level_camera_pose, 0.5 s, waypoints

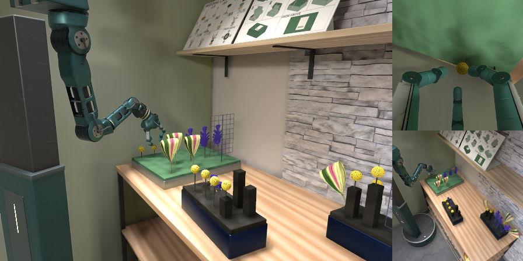R -221 351 1388, 9 92 38, -95 19 -23, 44, tips 0 -30 152, 26 15 152, -26 15 152. Base. Camera 489, 0 21 98, 100 -1 0
R445588597509592538405519477044t500500500i500500500m500500500 B500500500

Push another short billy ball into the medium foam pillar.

R445596597509592538405519477031t500504499i495497499m505497499
